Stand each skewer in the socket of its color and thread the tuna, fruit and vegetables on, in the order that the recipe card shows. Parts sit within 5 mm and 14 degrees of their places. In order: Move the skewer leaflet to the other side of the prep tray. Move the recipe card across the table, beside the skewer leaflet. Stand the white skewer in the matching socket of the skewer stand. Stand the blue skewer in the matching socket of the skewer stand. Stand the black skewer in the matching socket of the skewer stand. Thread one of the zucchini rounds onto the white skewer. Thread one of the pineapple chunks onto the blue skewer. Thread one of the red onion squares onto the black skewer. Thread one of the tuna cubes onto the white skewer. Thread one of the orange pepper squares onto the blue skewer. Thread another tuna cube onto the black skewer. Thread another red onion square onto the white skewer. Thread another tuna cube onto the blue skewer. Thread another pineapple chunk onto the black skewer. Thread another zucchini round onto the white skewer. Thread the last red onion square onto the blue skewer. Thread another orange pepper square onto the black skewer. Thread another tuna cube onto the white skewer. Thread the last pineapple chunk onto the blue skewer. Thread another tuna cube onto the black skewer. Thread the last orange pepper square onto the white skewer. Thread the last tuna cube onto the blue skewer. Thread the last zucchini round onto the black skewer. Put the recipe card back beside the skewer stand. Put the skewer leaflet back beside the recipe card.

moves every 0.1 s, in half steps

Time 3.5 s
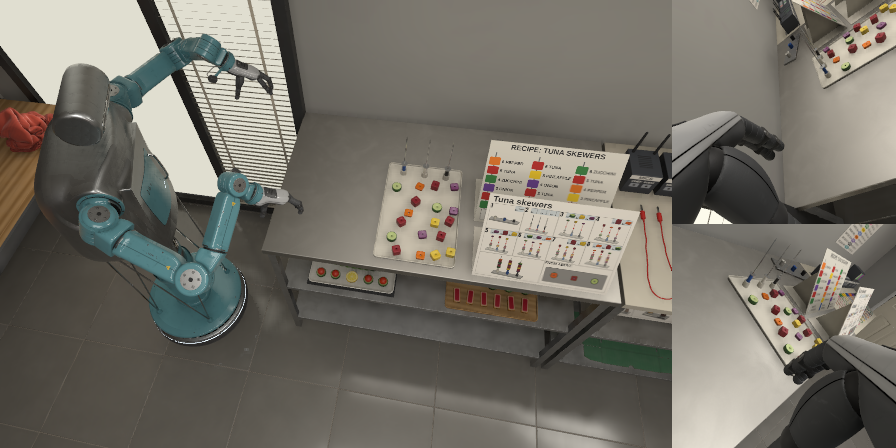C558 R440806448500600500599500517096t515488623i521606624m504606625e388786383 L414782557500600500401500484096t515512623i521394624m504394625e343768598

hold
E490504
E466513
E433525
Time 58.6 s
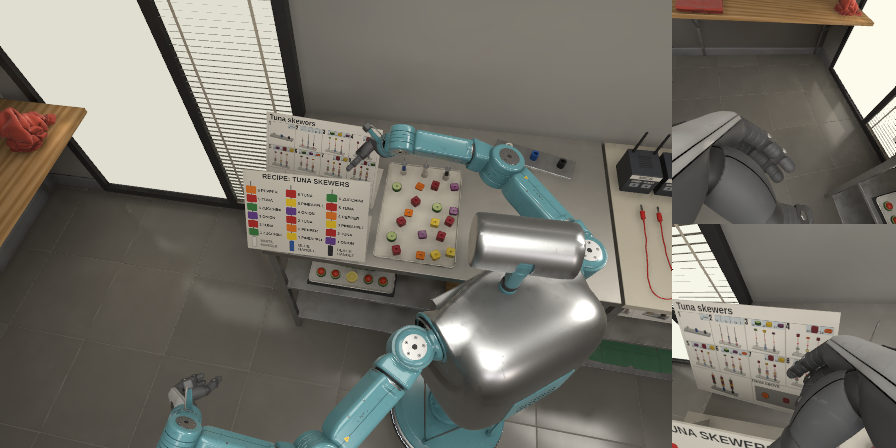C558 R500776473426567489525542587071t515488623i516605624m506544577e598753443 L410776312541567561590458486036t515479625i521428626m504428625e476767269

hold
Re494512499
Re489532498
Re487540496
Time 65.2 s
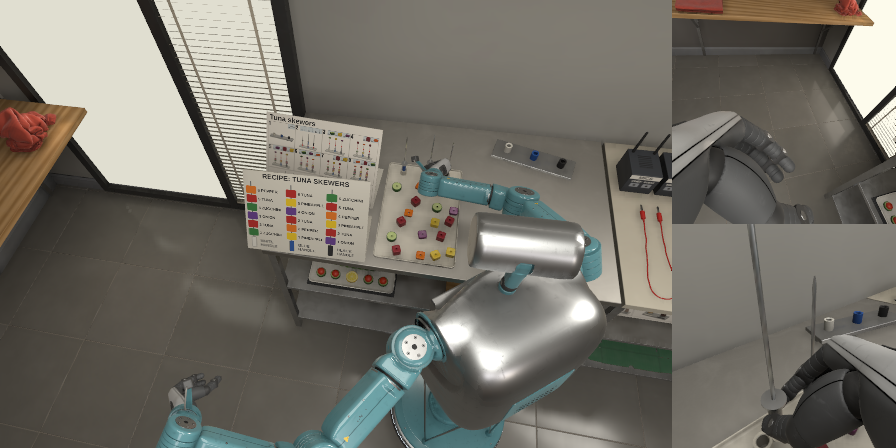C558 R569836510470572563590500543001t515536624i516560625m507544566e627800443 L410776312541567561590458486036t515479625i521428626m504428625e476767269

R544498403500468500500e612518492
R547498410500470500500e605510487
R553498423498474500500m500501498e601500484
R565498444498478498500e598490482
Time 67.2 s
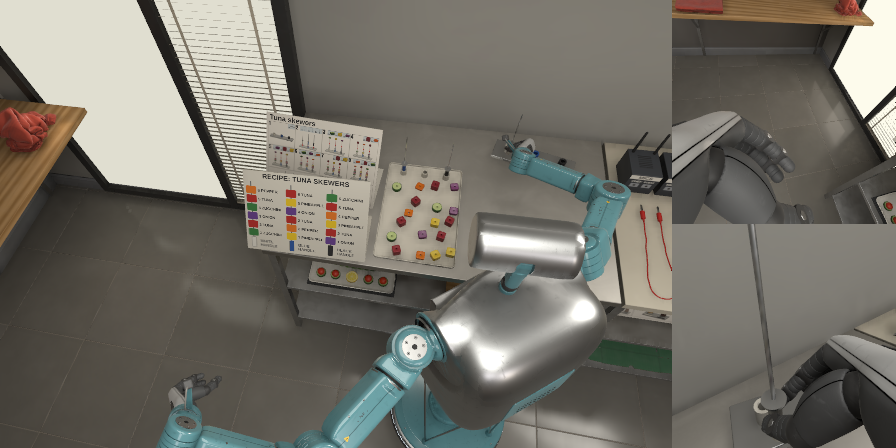C558 R643835529471572563591500542002t515536624i516560625m507545563e679786435 L410776312541567561590458486036t515479625i521428626m504428625e476767269

R537500546500512500500
R521500527
R508500511502504500500
hold
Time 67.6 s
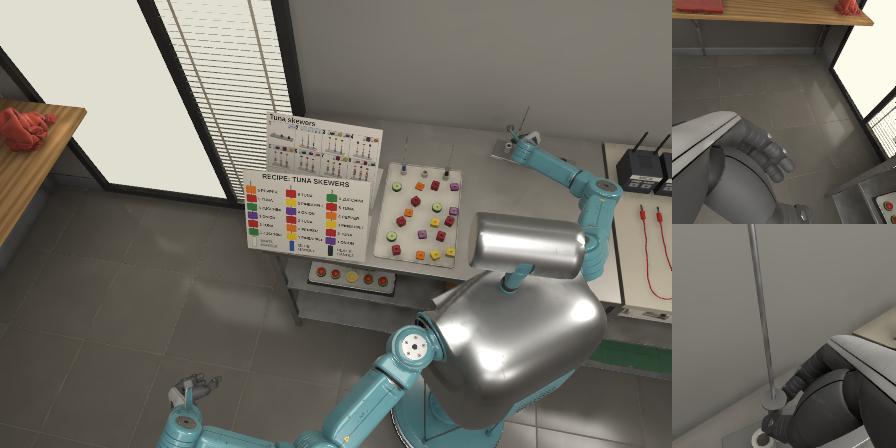C558 R650835538475572565594500535002t515536624i516560625m507545563e675787437 L410776312541567561590458486036t515479625i521428626m504428625e476767269

hold
hold
hold
R494506509
R487512521500500498500
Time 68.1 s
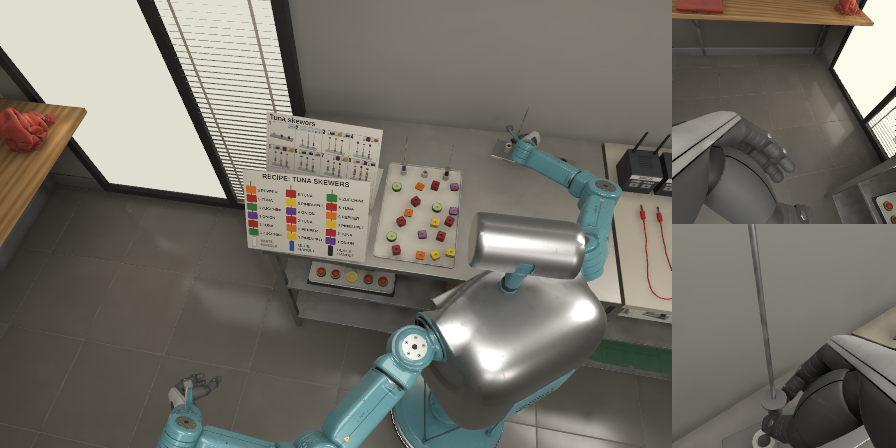C558 R650835539476572565594500535002t515536624i516560625m507545563e674787438 L410776312541567561590458486036t515479625i521428626m504428625e476767269

R486512523
R491512516
hold
R498502502
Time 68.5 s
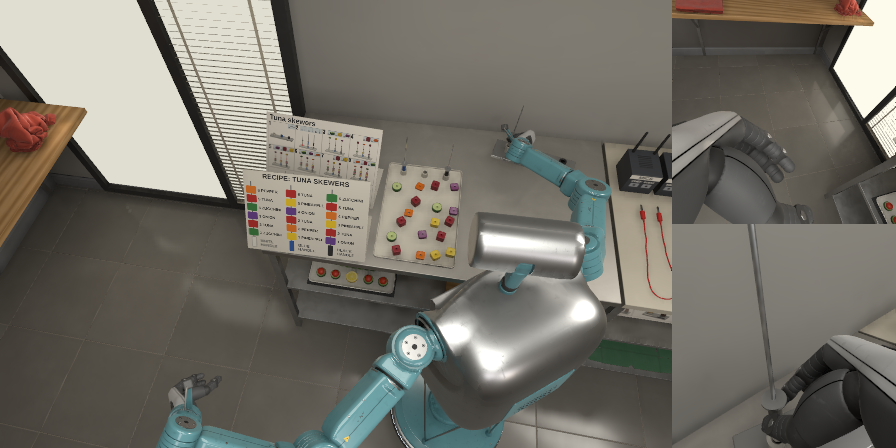C558 R648837542476572565594499535002t515536624i516560625m507545563e670789440 L410776312541567561590458486036t515479625i521428626m504428625e476767269

hold
hold
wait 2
R500502500500498502500
R502504500
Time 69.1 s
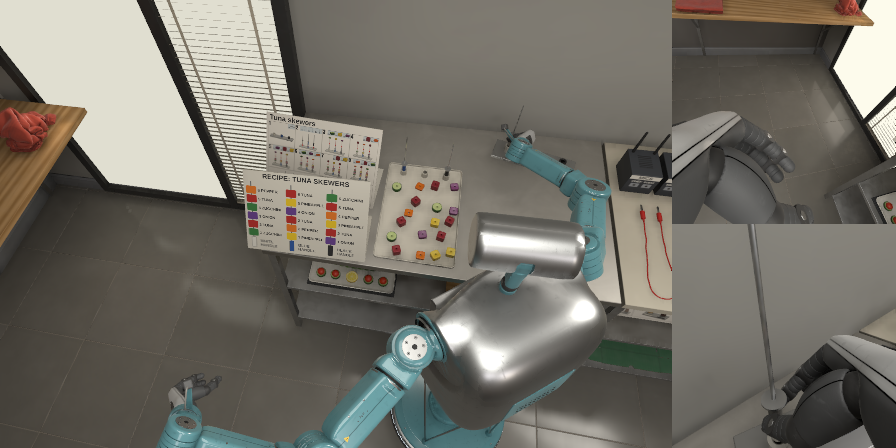C558 R648838543476572565594500535002t515536624i516560625m507545563e670789440 L410776312541567561590458486036t515479625i521428626m504428625e476767269

R502506500
R500506500
R498508500
R500508500
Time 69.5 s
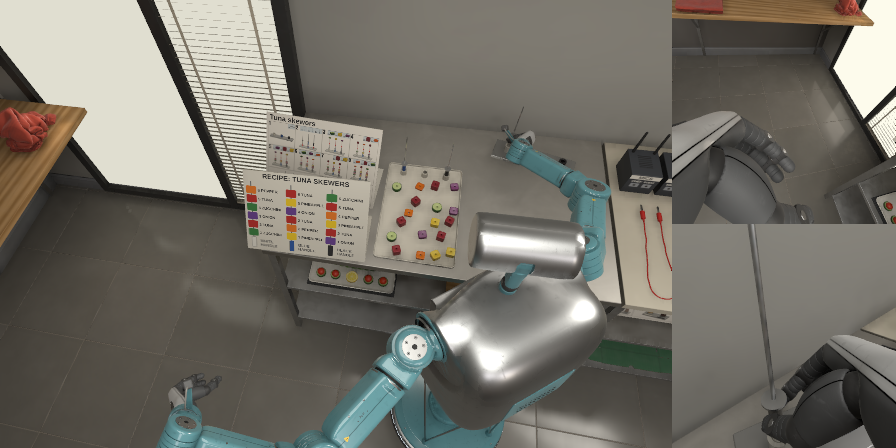C558 R648839543475572565593500536002t515536624i516560625m507545563e669790440 L410776312541567561590458486036t515479625i521428626m504428625e476767269

R500510500
R500512500
R500512500
R500512498t502510497
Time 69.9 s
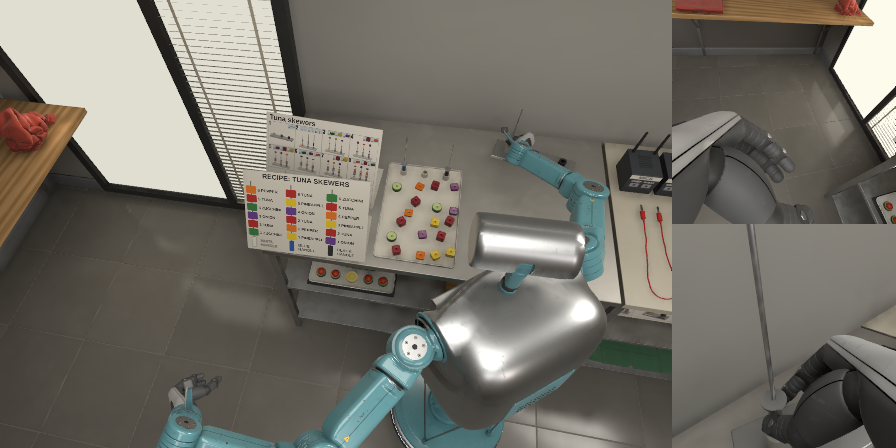C558 R648841543475572565593500536002t515536624i516560625m507545563e669791440 L410776312541567561590458486036t515479625i521428626m504428625e476767269

R500512498
R500512500
R498512500
R498512500
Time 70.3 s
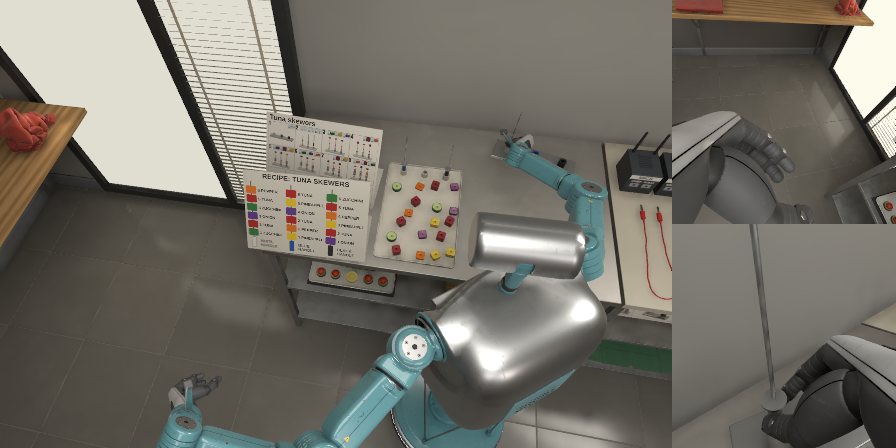C558 R648844543475572565593500536002t515536624i516560625m507545563e668792440 L410776312541567561590458486036t515479625i521428626m504428625e476767269

R500510500
R500510500
R500508498
R498506498
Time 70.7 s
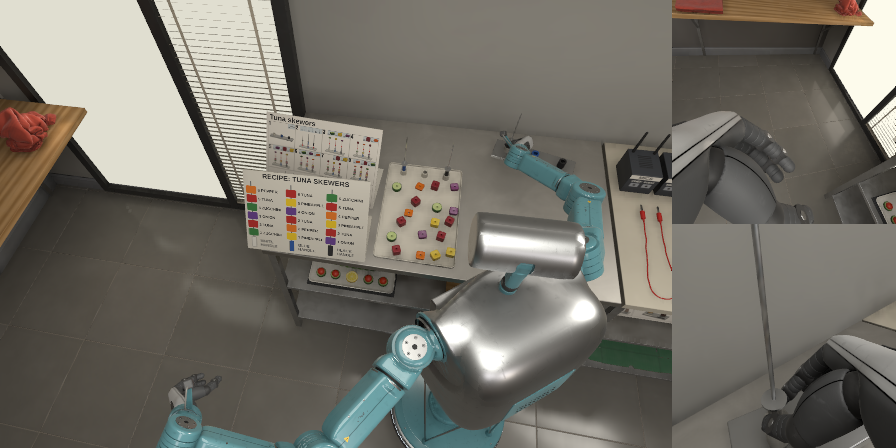C558 R648846543475572565593500536001t516536624i516560625m507545563e667793440 L410776312541567561590458486036t515479625i521428626m504428625e476767269

R498502500
hold
hold
Rt501507498i501493498
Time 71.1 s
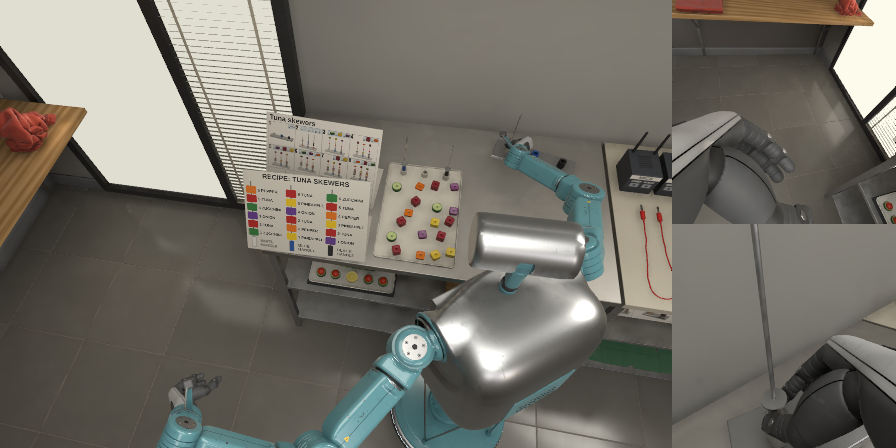C558 R648846543475572565593500536001t516536624i516560625m507545563e667793440 L410776312541567561590458486036t515479625i521428626m504428625e476767269

R500498500t500502499i500498499
R500496500t500499500i500501500
R500494498i500501500
R505492491t500498500i500501500
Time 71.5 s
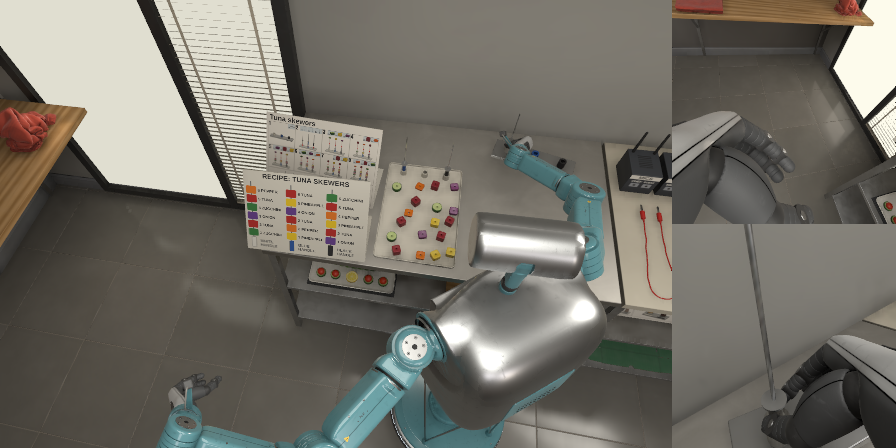C558 R648846543475572565593500536003t515535624i515562625m507545563e667793440 L410776312541567561590458486036t515479625i521428626m504428625e476767269

R509488480t500497500i500502500
R516476465t500492500i500505500m500500502
R516464454t500489500i500509500e557468478
R498456454500494500500i500506500m500498507
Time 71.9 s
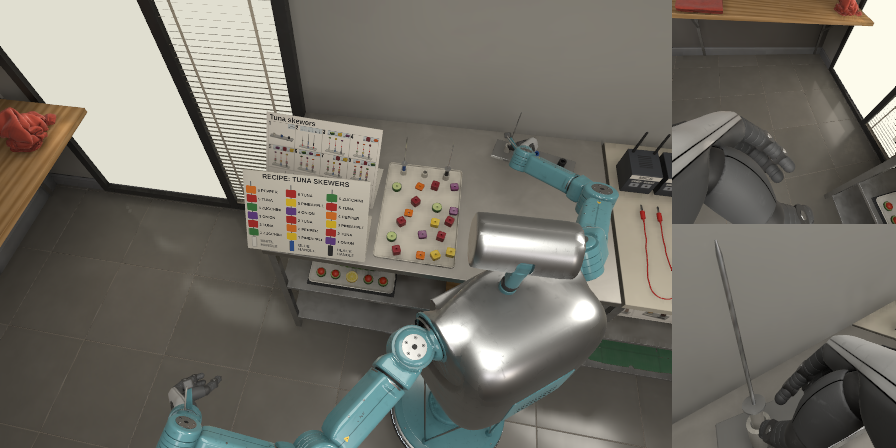C558 R650841536475572565593500536013t515528624i515567625m507545564e676789436 L410776312541567561590458486036t515479625i521428626m504428625e476767269

R472454454500490500500i500504500m499498508
R443470445500488500500m499499507
R427488434498486500500m499501505
R420500427498486500500m500500502
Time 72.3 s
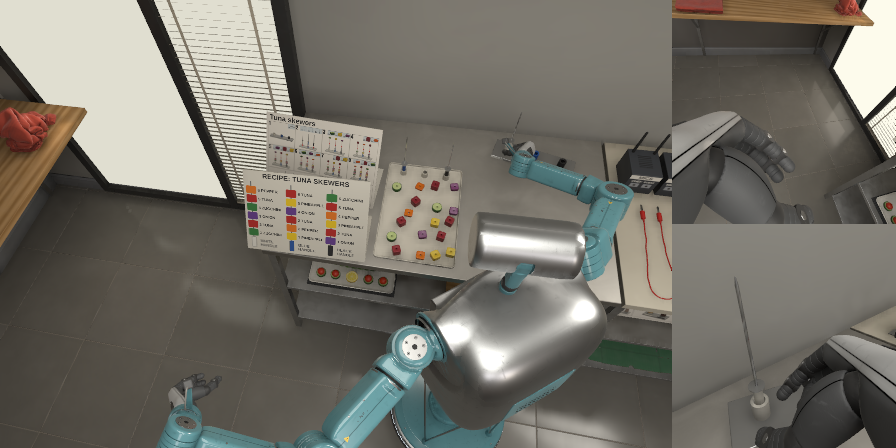C558 R640834524470572563590500543019t515523624i515572625m506543572e682786433 L410776312541567561590458486036t515479625i521428626m504428625e476767269

R420500425500488500500m500501502
R417502423500488500500e492510503
R416502426500486500500e487512506
R416500426500486500500e481518507
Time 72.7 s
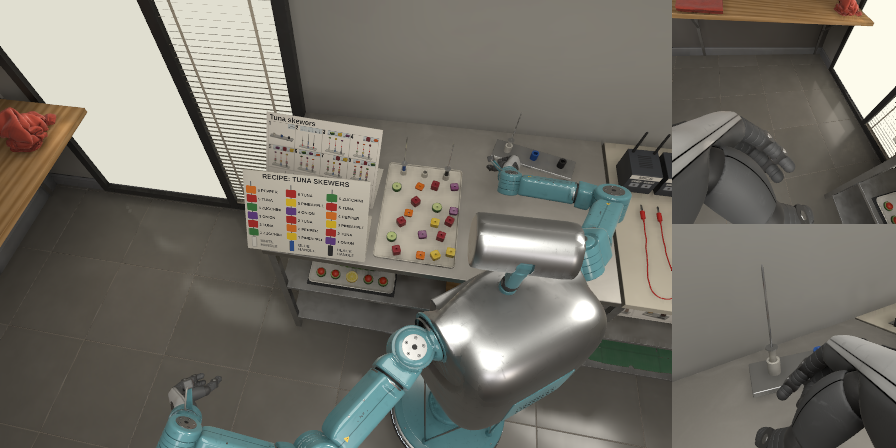C558 R623834508464572560586500551020t515523624i516572625m506544574e681788433 L410776312541567561590458486036t515479625i521428626m504428625e476767269

R418502427498488500500e473524509
R417502434498488500500e465528510
R415504446500486500500e458530514
R414506464500486500500
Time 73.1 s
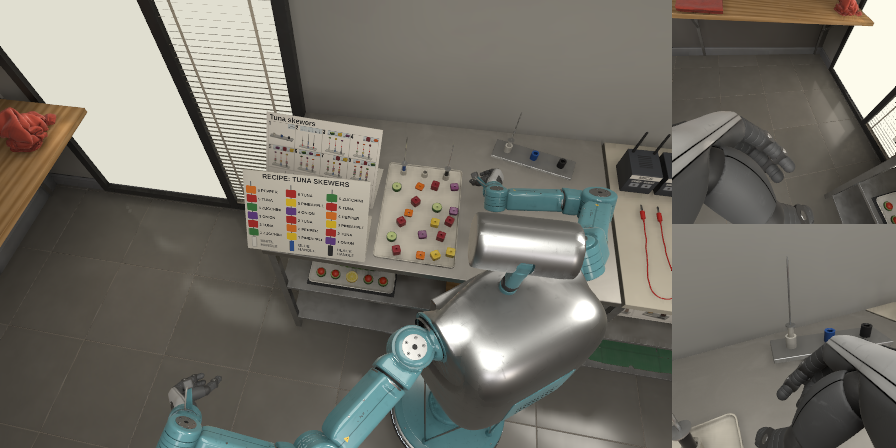C558 R608834495460572557582500558020t515523624i516572625m506544574e674794435 L410776312541567561590458486036t515479625i521428626m504428625e476767269

R414508487500488500500
R413512512500488500500
R410516528500488500500
R408516545500486500500e423510522
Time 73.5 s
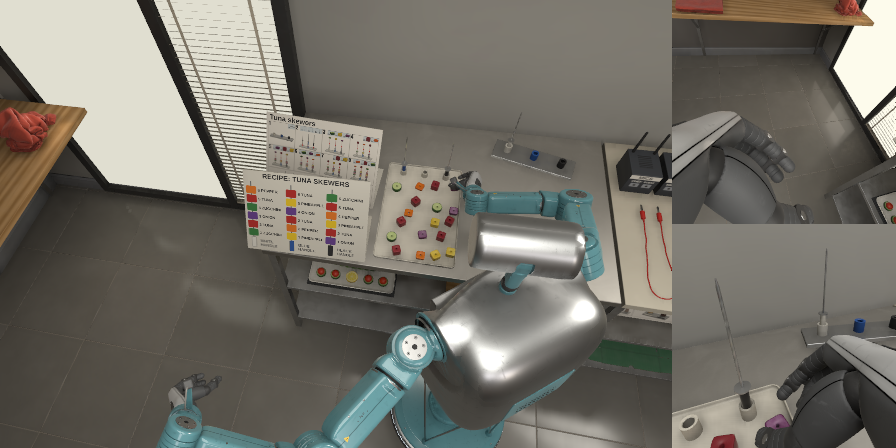C558 R586837495454572552575500566020t515523624i516572625m506544574e660800439 L410776312541567561590458486036t515479625i521428626m504428625e476767269

R408516555500486500500e421504522
R409516561500488500500e418502519
R409518559500488500500e413502513
R411516559500488502500e414496507
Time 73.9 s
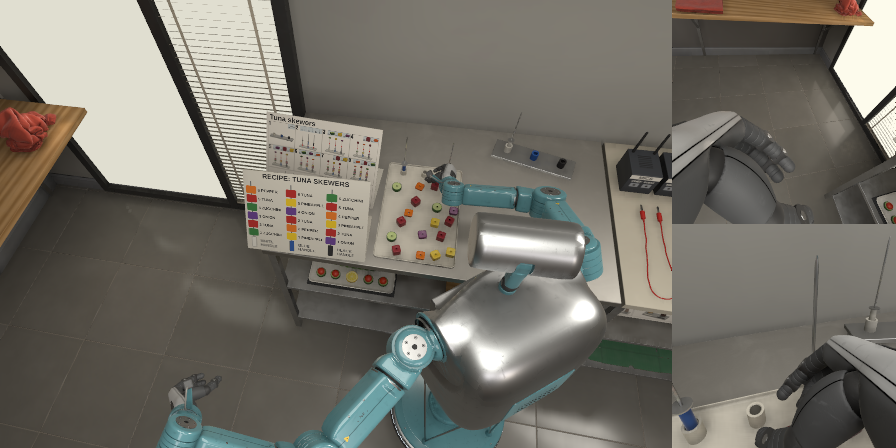C558 R567841506450572548569500573020t515523624i516572625m506544574e642801443 L410776312541567561590458486036t515479625i521428626m504428625e476767269

R418516553500488502500
R440512539500490502500
R462508525
R484502515500498500500
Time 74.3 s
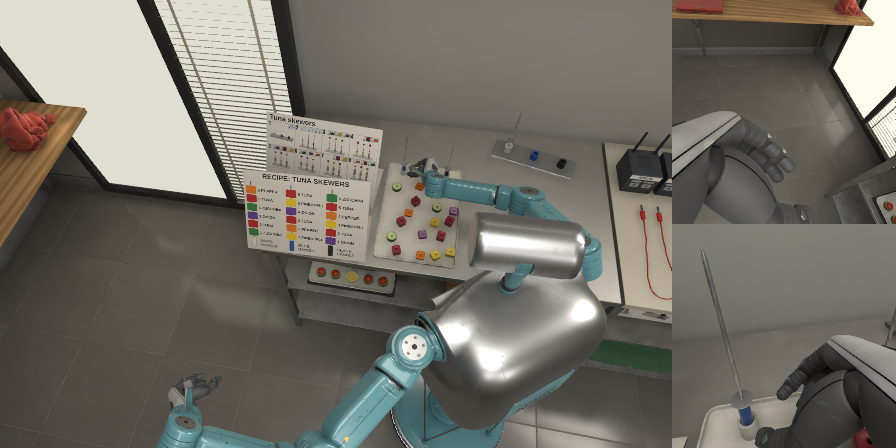C558 R553843515447572544564500577020t515523624i516572625m506544574e628800443 L410776312541567561590458486036t515479625i521428626m504428625e476767269

hold
R500500500
hold
hold
R488510514
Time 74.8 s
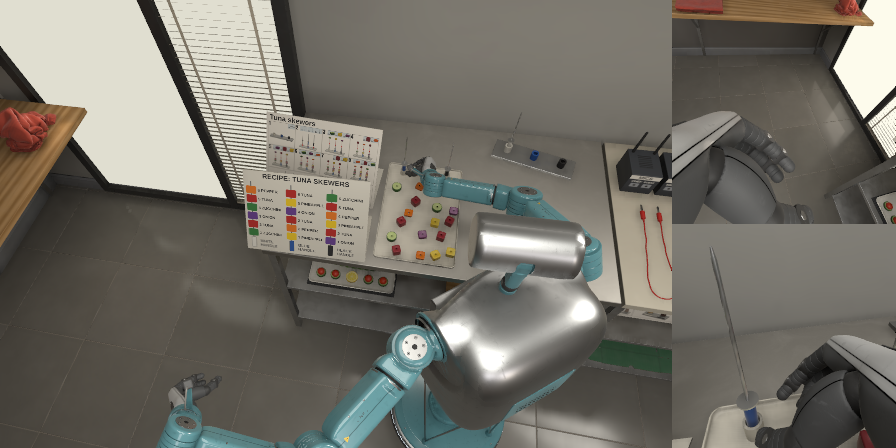C558 R553843515447572544564500577020t515523624i516572625m506544574e627800443 L410776312541567561590458486036t515479625i521428626m504428625e476767269

R479518528
R477522529
R483522519t500501500i500498500
R486514515t500504500i500496500
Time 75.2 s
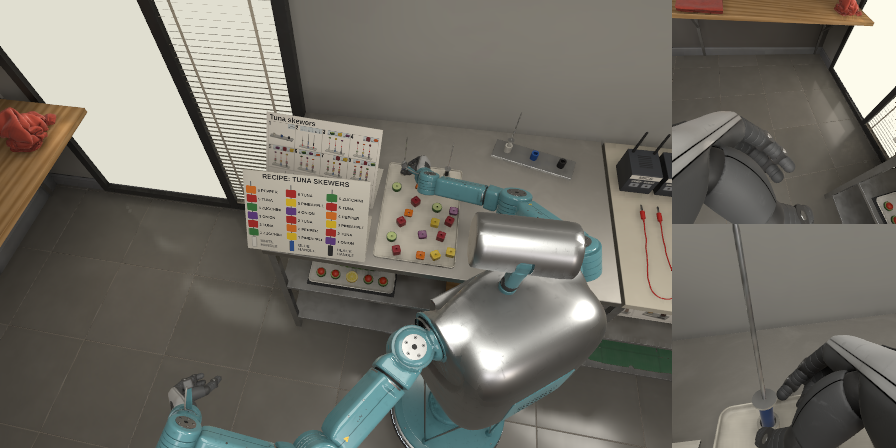C558 R548848520447572544563500577020t515523624i516571625m506544574e618799441 L410776312541567561590458486036t515479625i521428626m504428625e476767269

R488506512
Ri500496500
Rt500503500i500496500
Ri500496500
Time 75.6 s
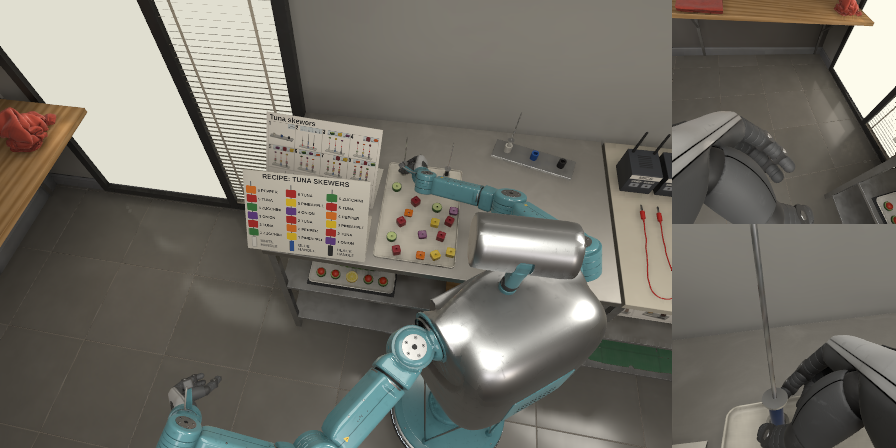C558 R547848522446572544563500577013t515527624i516567625m506544574e614799441 L410776312541567561590458486036t515479625i521428626m504428625e476767269

Rt500503500i500496500
Rt500503500i500496500
Rt500503500i500496500
Rt500503500i500495500
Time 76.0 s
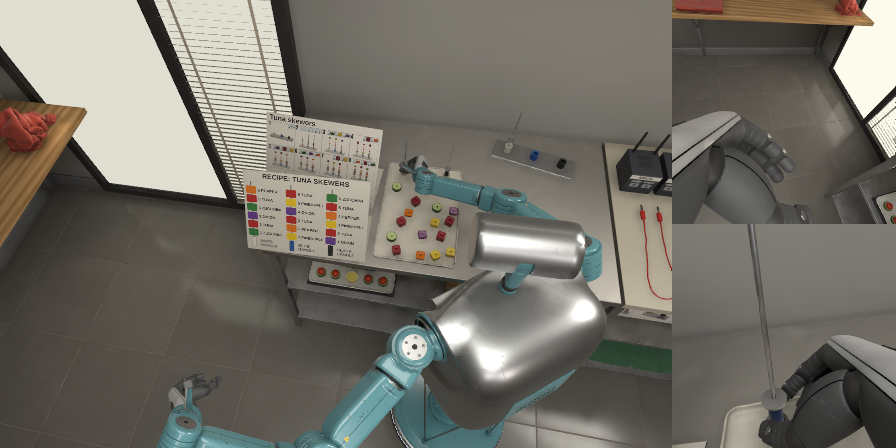C558 R547848522447572544564500577008t516530624i516562625m506544574e614799441 L410776312541567561590458486036t515479625i521428626m504428625e476767269

Rt500503500i500495500
Rt499503500i500495500
Rt500503501i500501500
Rt500502500i501496499
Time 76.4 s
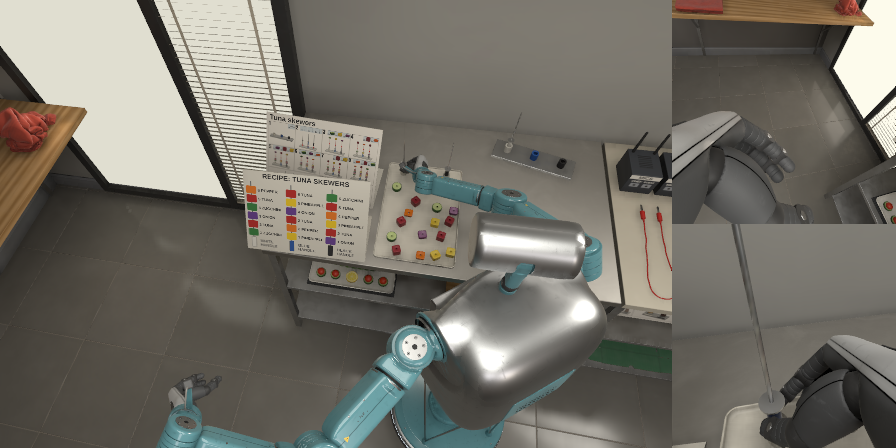C558 R547848522447572544564500577004t515533625i516559626m506544574e614799441 L410776312541567561590458486036t515479625i521428626m504428625e476767269

R500496500t500506498i501492497m500500498
R500488500t501509496i502487495m500500497
R498472500i502488496m500500497
R500456500500500502500t502511497m500500497
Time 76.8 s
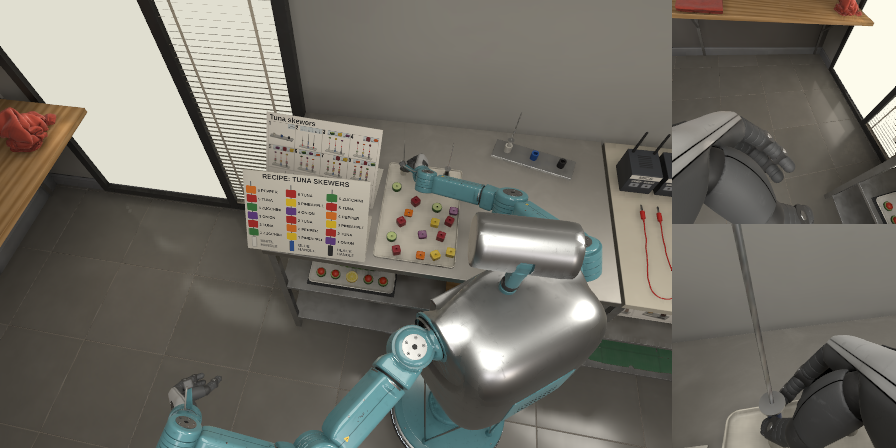C558 R547846522447572544564500577003t515533624i516557625m506544572e615798441 L410776312541567561590458486036t515479625i521428626m504428625e476767269

R507444505500502502500m500500497e524478518
R521438513500504500500m500500497e526472522
R539436524500510498500m500500497e530472519
R559434536500516500500e534472520
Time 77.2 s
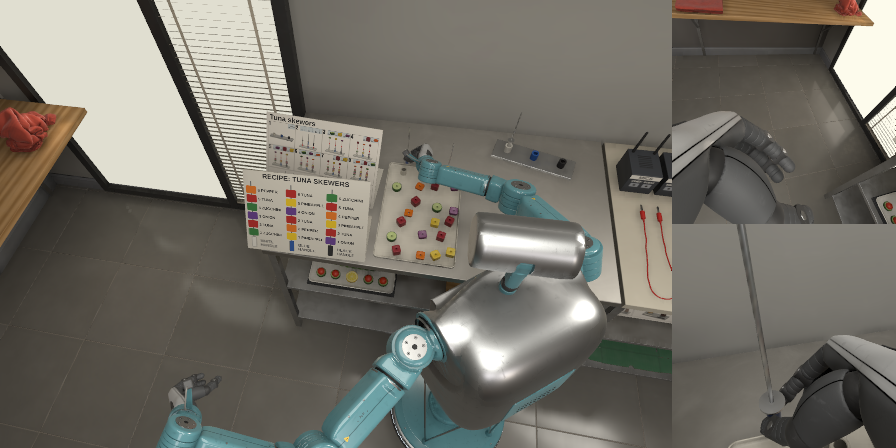C558 R550835524447572545565500576002t515533624i517557625m506544569e621793445 L410776312541567561590458486036t515479625i521428626m504428625e476767269

R573432544500520500500m500500497e536470518
R577430547500520500500e534466518
R581436542500520498500m500500497
R584446538500520498500
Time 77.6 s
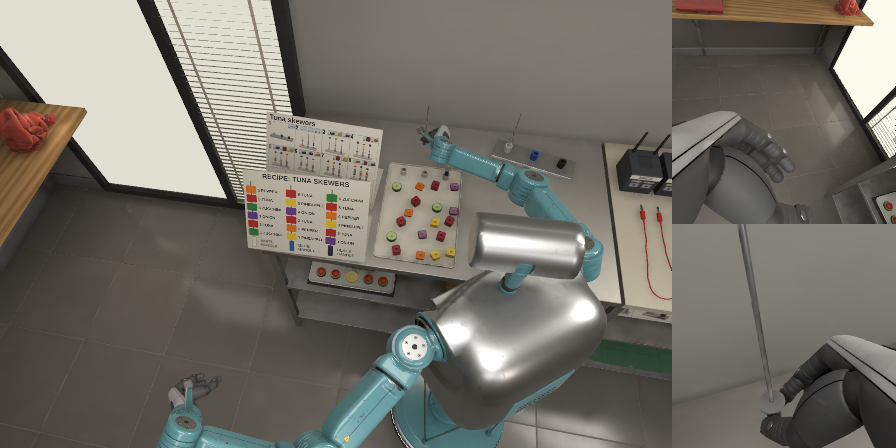C558 R565821533454572552575500566003t515533624i517557625m506544566e628787449 L410776312541567561590458486036t515479625i521428626m504428625e476767269

R586460527500520500500m500501497
R590476516500520500500
R596494505500522500500
R601510496500522500500e566504494
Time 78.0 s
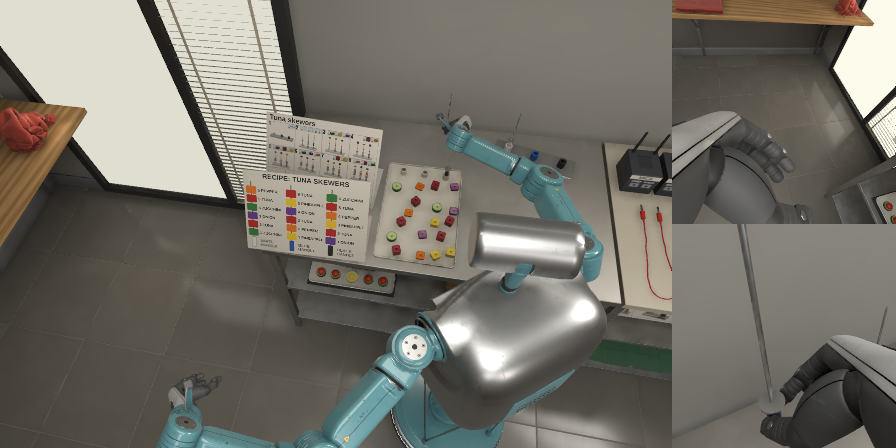C558 R587813538464572559585500552003t515533624i517557625m506545562e638785450 L410776312541567561590458486036t515479625i521428626m504428625e476767269

R606522489500520500500e574506491
R609528485500520500500e574510485
R609528483500520500500e572510481
R607530483500520500500e568508480
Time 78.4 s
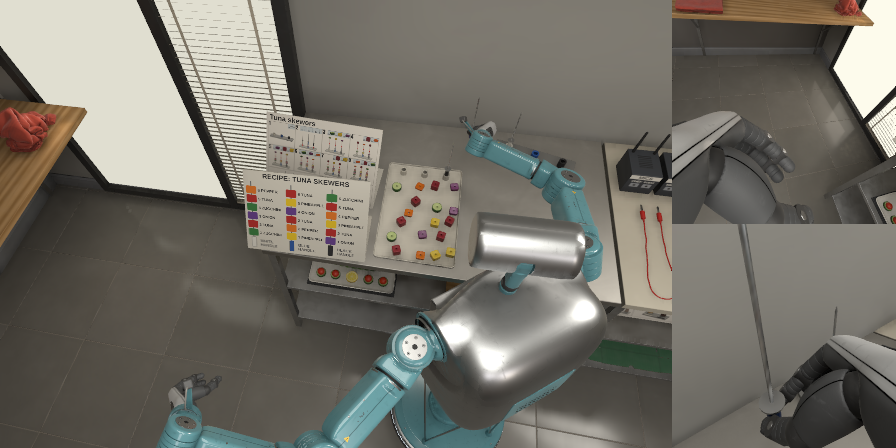C558 R610819536473572564592500539003t515533624i517557625m506545562e654787447 L410776312541567561590458486036t515479625i521428626m504428625e476766269

R607530483498522500500e563506479
R609530483498522500500e561502477
R609528483500520500500
R609530483500520500500
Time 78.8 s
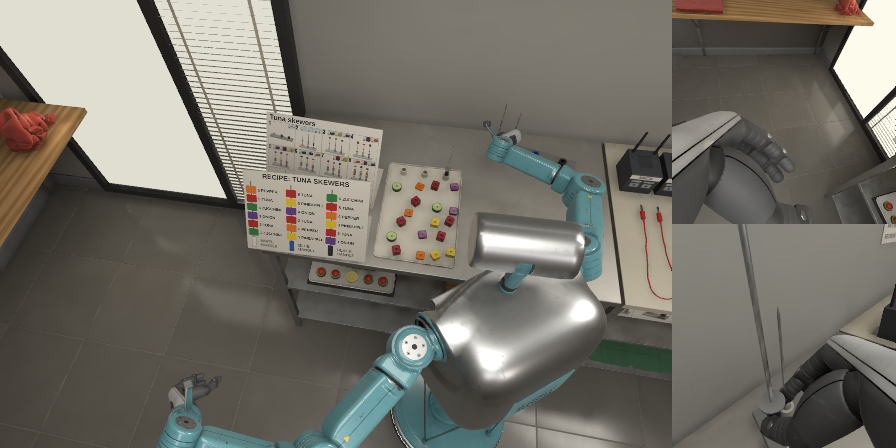C558 R633825532482572567597500525003t515533624i517557625m506545562e667788442 L410776312541567561590458486036t515479625i521428626m504428625e476767269

R607530483500520498500
R607530483500522498500
R607528483500520500500
R603528484500520500500e540488475
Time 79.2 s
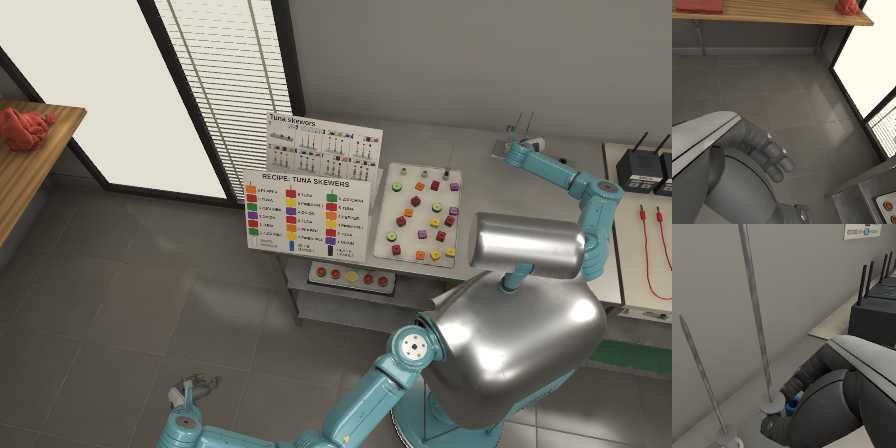C558 R656831528493572569599500510003t515533624i517557625m506545562e678787436 L410776312541567561590458486036t515479625i521428626m504428625e476767269

R587522487500518500500e529486483
R559516489500512500500
R533510494t503511497
R514504498500502498500
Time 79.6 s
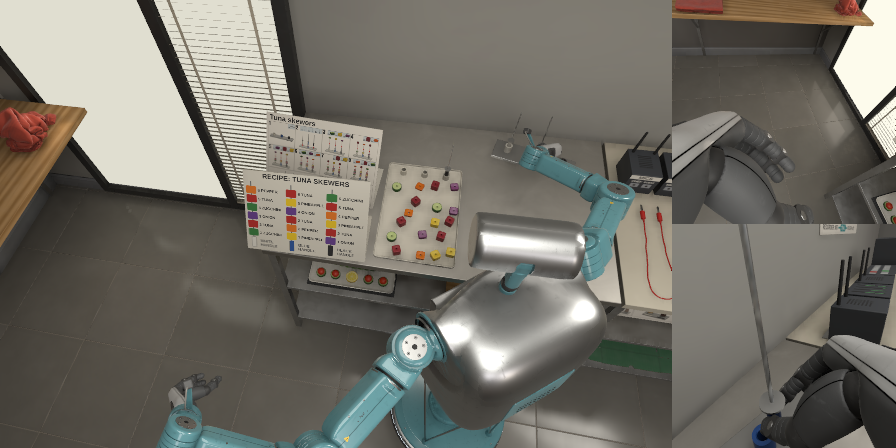C558 R669835526499572570600500502003t515533624i517557625m506545562e682785433 L410776312541567561590458486036t515479625i521428626m504428625e476767269

hold
hold
hold
R500504514498500502500
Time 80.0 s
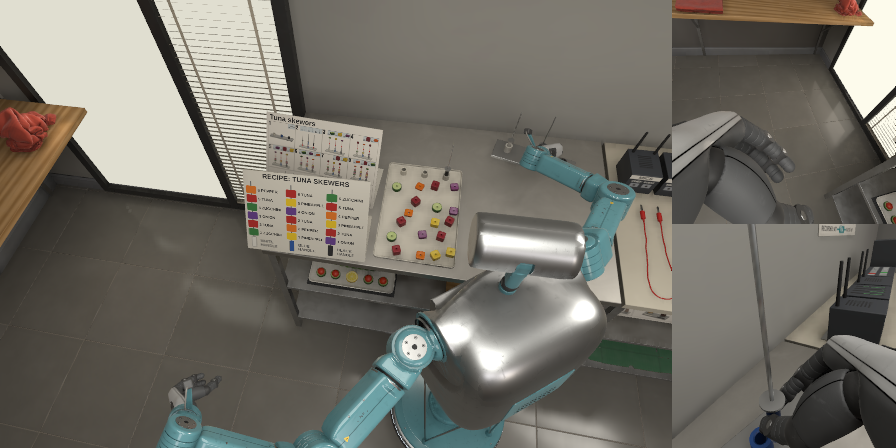C558 R670835526500572570600499501003t517534624i517557625m506545562e682785433 L410776312541567561590458486036t515479625i521428626m504428625e476767269

R501508526496502503500
R499512529
R500512520498500500500
R500506510
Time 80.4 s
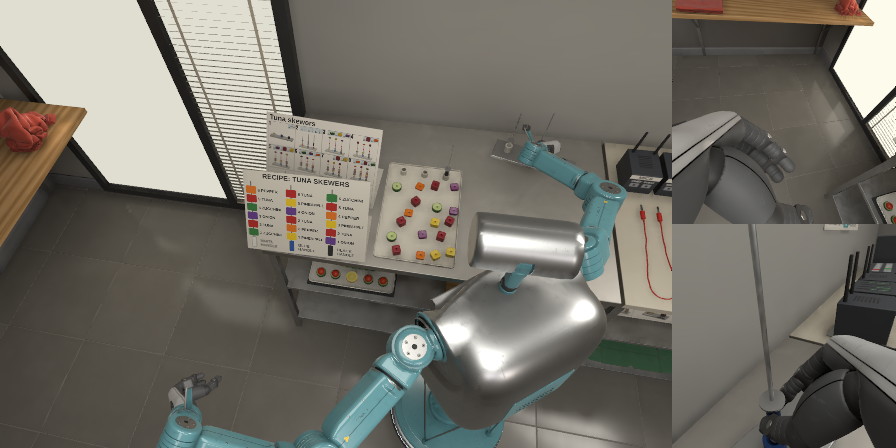C558 R670837531499573568600501501003t517534624i517557625m506545562e678787436 L410776312541567561590458486036t515479625i521428626m504428625e476767269

hold
hold
hold
R500502500
R500504500502500500500
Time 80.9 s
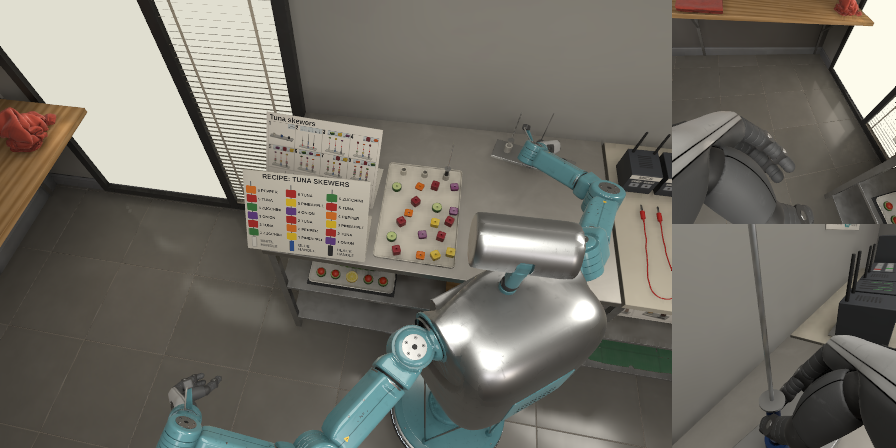C558 R670837532499573568600501501003t517534624i517557625m506545562e677788436 L410776312541567561590458486036t515479625i521428626m504428625e476767269

R500506500
R500508500
R500506500
R500506500
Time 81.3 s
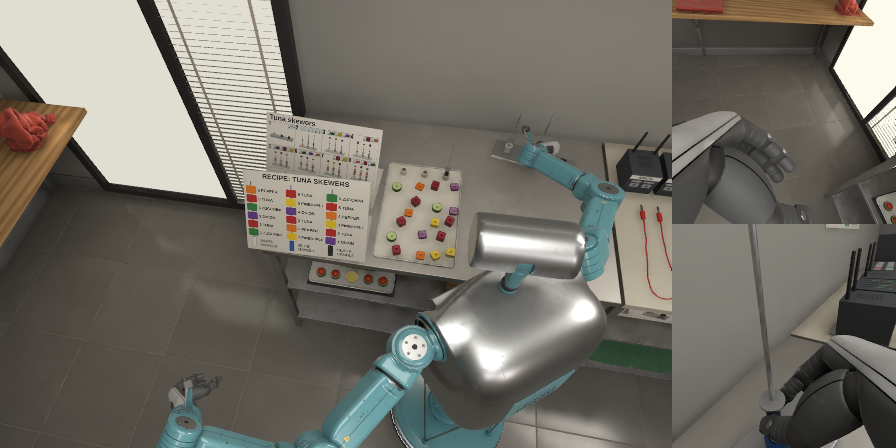C558 R671839532499573569600501501003t517534624i517557625m506545562e677788436 L410776312541567561590458486036t515479625i521428626m504428625e476767269

R500508500
R500512500
R500512500
R500512498
